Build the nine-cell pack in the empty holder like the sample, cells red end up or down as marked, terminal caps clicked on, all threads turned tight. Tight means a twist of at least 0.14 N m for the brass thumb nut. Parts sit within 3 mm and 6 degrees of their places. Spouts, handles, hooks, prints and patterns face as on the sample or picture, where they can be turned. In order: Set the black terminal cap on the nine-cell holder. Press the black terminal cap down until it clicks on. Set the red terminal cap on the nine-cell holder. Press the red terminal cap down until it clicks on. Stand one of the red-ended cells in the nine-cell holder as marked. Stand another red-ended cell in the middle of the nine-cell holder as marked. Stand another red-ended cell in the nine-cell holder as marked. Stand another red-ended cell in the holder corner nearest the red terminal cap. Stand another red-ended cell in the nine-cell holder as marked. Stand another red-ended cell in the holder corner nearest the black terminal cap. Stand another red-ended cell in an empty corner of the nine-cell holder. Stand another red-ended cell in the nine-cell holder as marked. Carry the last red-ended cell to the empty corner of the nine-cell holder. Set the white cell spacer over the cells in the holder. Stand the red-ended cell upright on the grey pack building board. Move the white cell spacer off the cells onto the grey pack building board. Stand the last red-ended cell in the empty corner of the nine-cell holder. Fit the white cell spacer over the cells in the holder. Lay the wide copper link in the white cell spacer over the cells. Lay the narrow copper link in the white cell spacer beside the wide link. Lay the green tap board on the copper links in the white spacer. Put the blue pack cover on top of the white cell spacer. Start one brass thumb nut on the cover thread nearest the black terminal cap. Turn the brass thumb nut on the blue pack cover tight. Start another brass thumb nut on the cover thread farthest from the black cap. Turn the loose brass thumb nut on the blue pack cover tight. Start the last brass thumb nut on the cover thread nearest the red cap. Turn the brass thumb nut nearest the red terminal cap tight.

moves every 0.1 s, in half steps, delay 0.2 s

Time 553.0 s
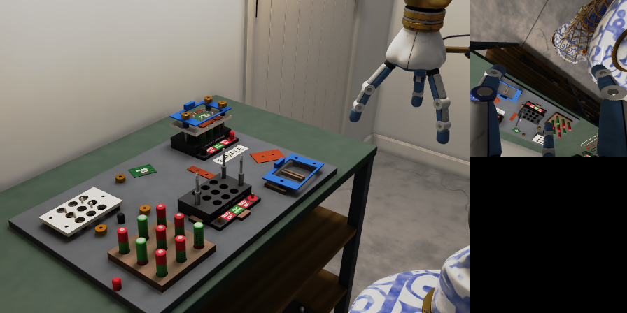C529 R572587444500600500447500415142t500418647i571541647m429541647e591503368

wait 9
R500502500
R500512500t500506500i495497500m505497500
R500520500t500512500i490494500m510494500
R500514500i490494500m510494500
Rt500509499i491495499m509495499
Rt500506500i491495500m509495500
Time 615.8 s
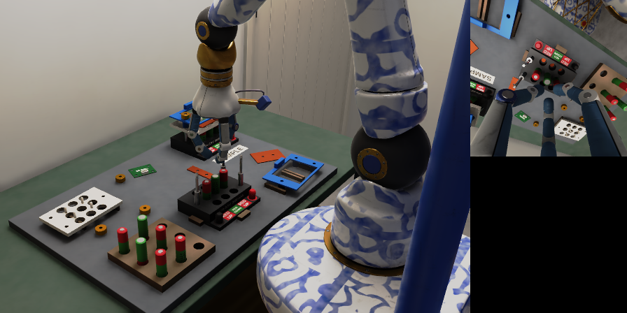C529 R491620470500600500436500423018t500483645i515509646m486508646e539507429

R444506400498512501500m499501500
R444508400498512501500
R448516410498510501500
R455524424498508501500
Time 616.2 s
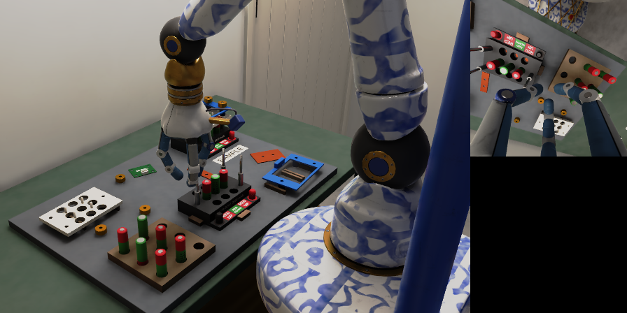C529 R478621448500600500430501429022t500481646i517509647m484510646e537506424

R472528454
R491524482
R498518497
R499512498
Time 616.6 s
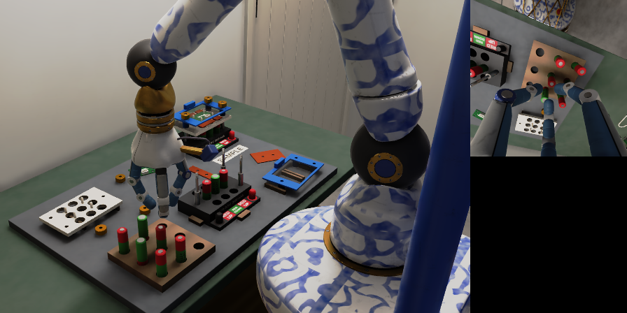C529 R469625432501600500426501433023t500481647i517510647m483510646e529509423

R499506498
R500502500
hold
R500500500
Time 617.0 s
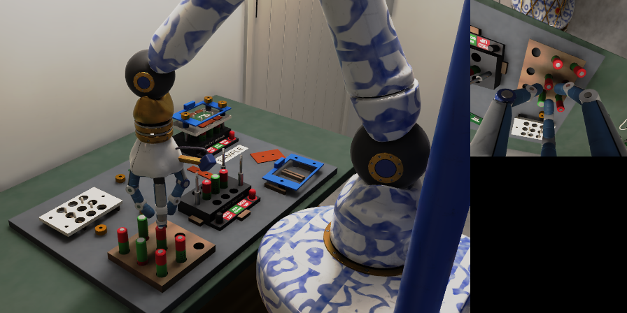C529 R469628431500600500426500433023t500481647i517510647m483510646e527509423

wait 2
R500516500500502500500t500497500i503502500m498501500
R498532501
R498534501
R500526500
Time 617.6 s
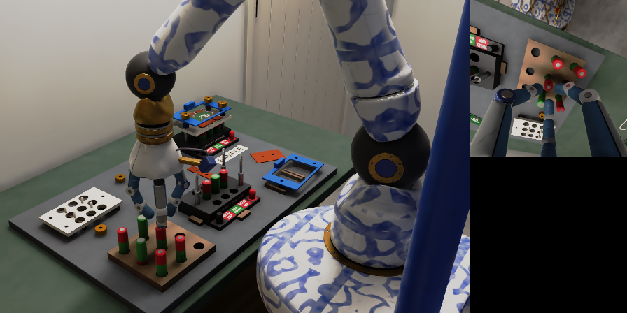C529 R469630431500600500425500433023t500480647i517510647m483510646e526510423

R502514499
hold
hold
R500498500
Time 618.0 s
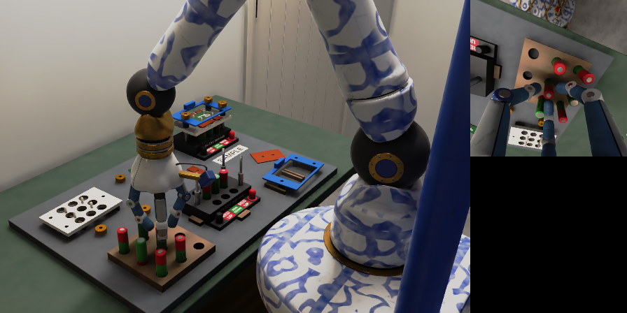C529 R469636431500600500425500434028t500478647i520511647m481511646e522512425

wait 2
Rt500505500i495497500m504498500
hold
Rt500505500m504498500
Rt500505500i495497500m504497500
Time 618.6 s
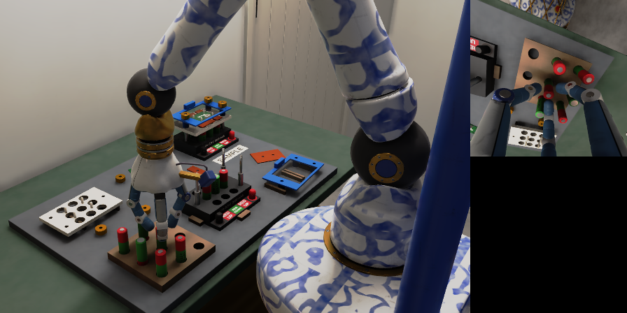C529 R469636431500600500425500434025t500480647i518510647m483510646e522512425

Rt500504500m504497500
Rt500503499i495497498m504497499
Rt500511494i485491490m515491491
Rt500519489i476486483m523487484
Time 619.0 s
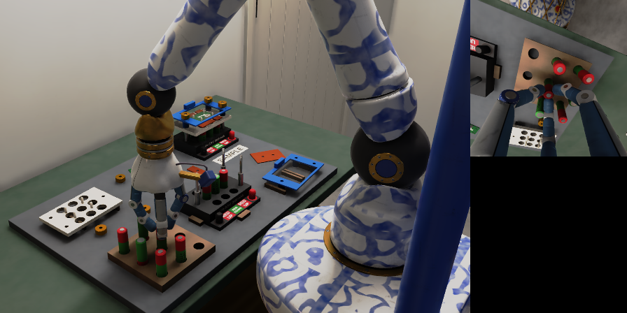C529 R469636431500600500425500434015t500485647i514508647m486508647e522512425

R500496500t500517490i478488485m521488485
R500490500i479488486
R500480500t500517491i478488485m522488485
R500466500t500518490i477487484m523487484
